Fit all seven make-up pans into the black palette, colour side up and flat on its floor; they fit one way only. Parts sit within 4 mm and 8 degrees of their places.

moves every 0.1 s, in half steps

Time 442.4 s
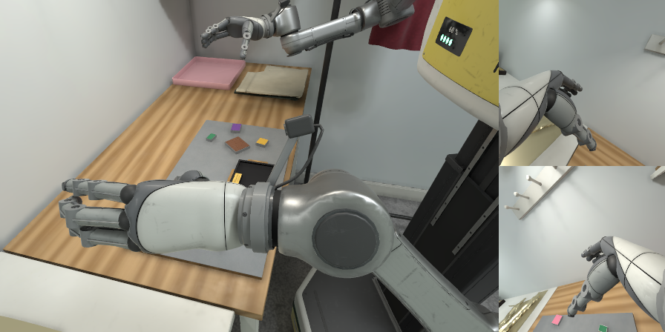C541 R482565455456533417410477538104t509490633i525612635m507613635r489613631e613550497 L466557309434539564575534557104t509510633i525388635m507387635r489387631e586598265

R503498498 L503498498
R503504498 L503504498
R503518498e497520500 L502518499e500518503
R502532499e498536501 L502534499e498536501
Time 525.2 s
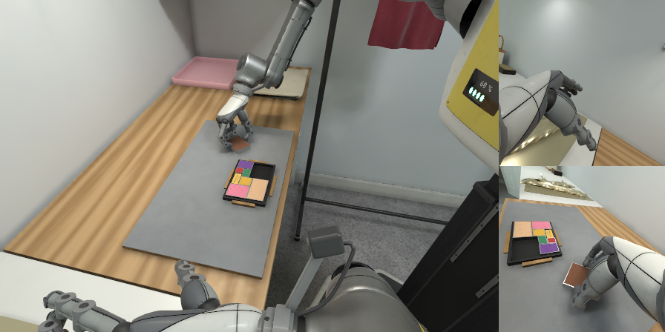C541 R490630428519594473417500444029t514519623i517581623m507547574r489544566e555520479 L469569284434539564575534557104t509510633i525388635m507387635r489387631e590608241

R508468487500512500500t500507498m500500497r500501497
R512466476500522500500t500507499m500500497r500501497
R516476471500526500500
R521490468500528500500t500507499m500500497r500501497
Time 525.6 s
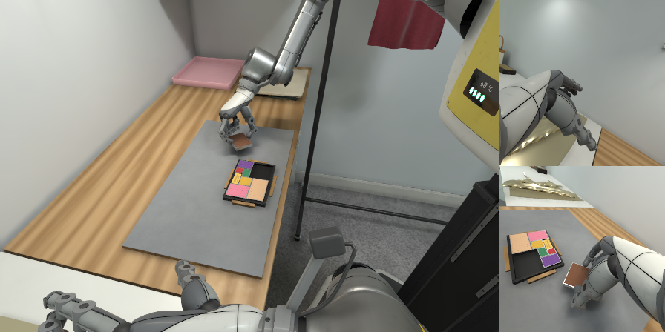C541 R493625423515594470409501458029t514519623i517580623m507548571r489545563e561517481 L469569284434539564575534557104t509510633i525388635m507387635r489387631e590608241

R522496469500528500500
R523496464500532500500t500507499m500501497r500501498
R530496446501542502500
R538496433501552502500
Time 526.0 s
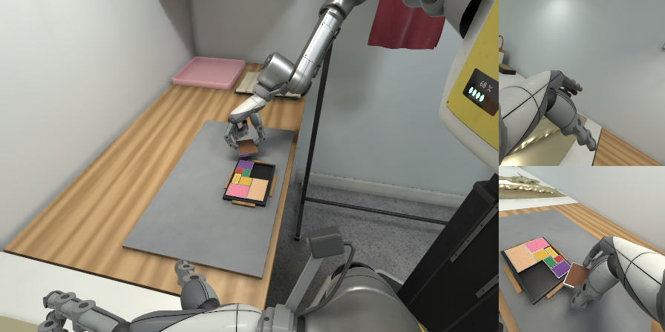C541 R498624413506594468401502485029t514519623i517580623m507548568r489546560e576531483 L469569284434539564575534557104t509510633i525388635m507387635r489387631e590608241

R542498425500556503500e566618482
R541500424500552503500e549622469
R535500433501542502500
R527502446501530502500
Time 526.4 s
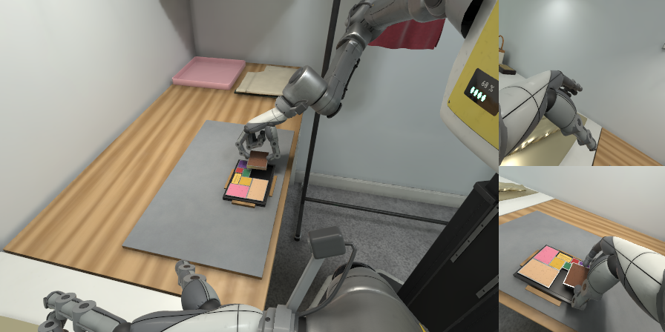C541 R506624399493594468402500521029t514519623i517580623m507549568r489546560e588555478 L469569284434539564575534557104t509510633i525388635m507387635r489387631e590608241

R520504459500516500500
R512504472500506500500
R507508485500502500500
R504508495
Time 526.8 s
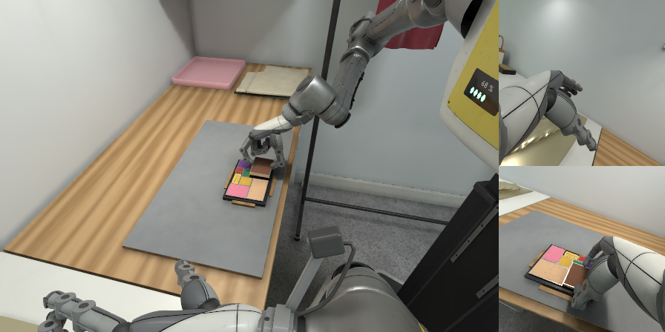C541 R508626395492594468404501527029t514519623i517580623m507549568r489546560e590565473 L469569284434539564575534557104t509510633i525388635m507387635r489387631e589608241

Rt500507498i501493499r500501500
hold
hold
hold
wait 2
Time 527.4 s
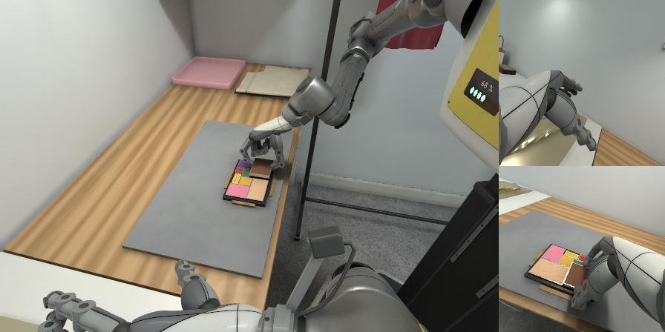C541 R508626395492594468404501527029t515519623i517581624m507549568r489547560e591565473 L469569284434539564575534557104t509510633i525388635m507387635r489387631e590608241

R502502499498500501500
R502504499497500502500
R503504498
R502506499498500501500
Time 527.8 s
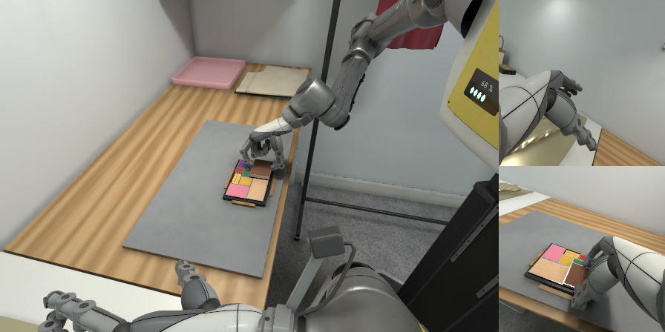C541 R508628395491594466404500527029t515519623i517581624m507549568r489547560e592566473 L469569284434539564575534557104t509510633i525388635m507387635r489387631e590608241

R499506498
R496506495
R499506496
R504504499
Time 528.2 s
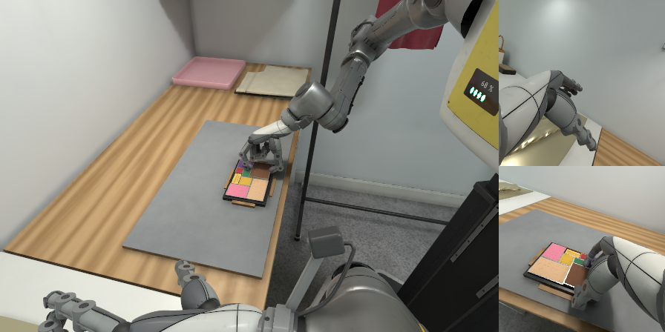C541 R507629394491594466404500527029t514519623i517580624m507549568r489547560e592567472 L469569284434539564575534557104t509510633i525388635m507387635r489387631e589608241

hold
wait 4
Rt500504499i500496499
R502496499t500501500i500499500
R502492499t500499501i500501500
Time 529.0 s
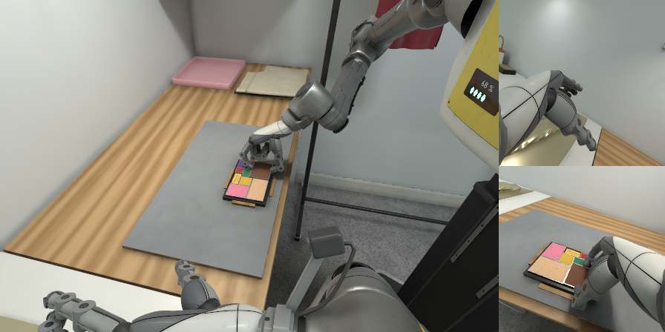C541 R507629395491594466404500527030t514519623i517581624m507549568r489547560e592567472 L469569284434539564575534557104t509510633i525388635m507387635r489387631e590608241

R502486499
R502474499t500498502i500503500m500500501r500499501
R503460500t499497502i499504502m500499506r500498505e484472516
R501444504t500498501r500497507
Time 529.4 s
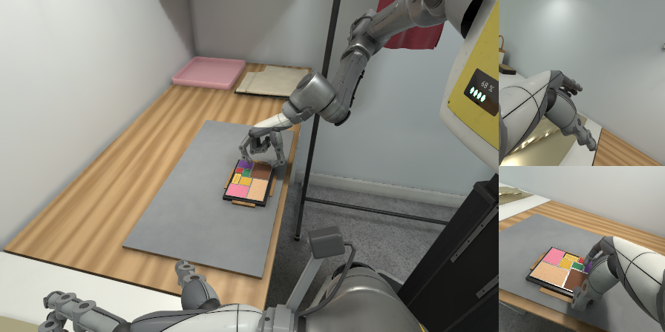C541 R507623395491594466404500527034t514516625i516584625m507548571r489545563e591564474 L469569284434539564575534557104t509510633i525388635m507387635r489387631e590608241

R498432514i500502501m500500506r500498507
R491432531m500500506r500499506
R490440547m500500506
R490452547
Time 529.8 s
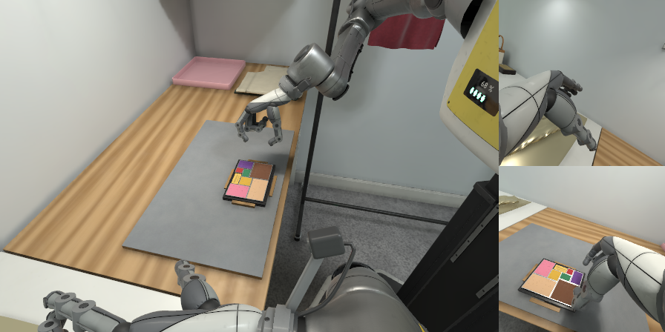C541 R505609403491594466404500527034t514516625i516585626m507547579r489543571e589548481 L469569284434539564575534557104t509510633i525388635m507387635r489387631e589608241

R489464540r500500501
R491476529e495442514
R496486518e497460510
R500494510e501482504
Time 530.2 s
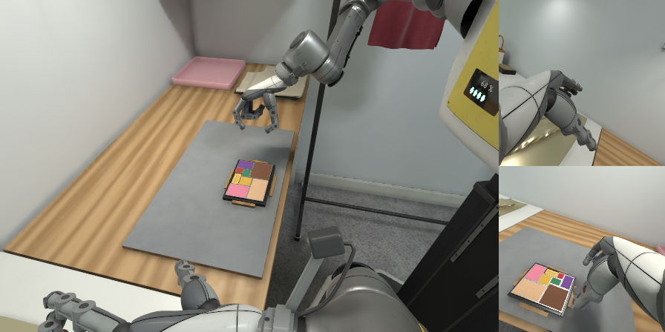C541 R503605409491594466404500526034t514516625i516585626m507548580r489543571e588535484 L469569284434539564575534557104t509510633i525388635m507387635r489387631e590608241

Re501496502
hold
hold
hold
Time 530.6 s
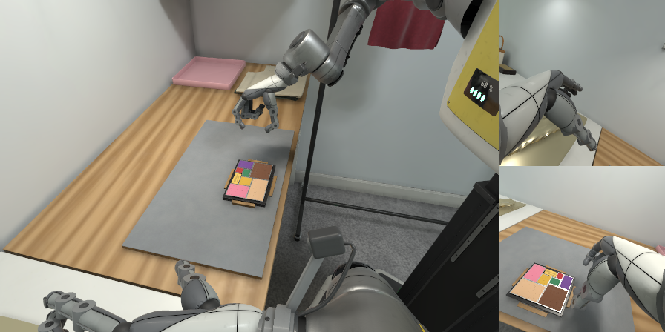C541 R503605409491594466404500527034t514516625i516585626m507548580r489543571e589534484 L469569284434539564575534557104t509510633i525388635m507387635r489387631e589608241

hold
hold
hold
hold
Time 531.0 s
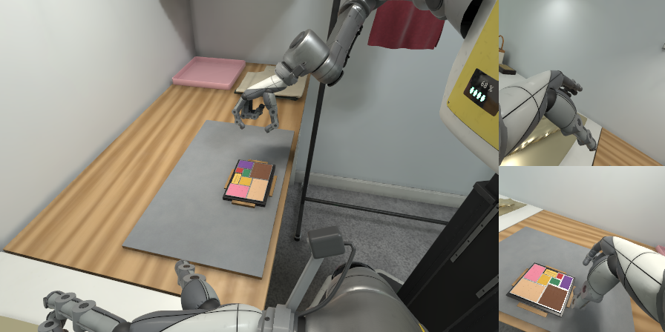C541 R503605409491594466404500527034t514516625i516585626m507548580r489543571e589534484 L469569284434539564575534557104t509510633i525388635m507387635r489387631e589608241

done
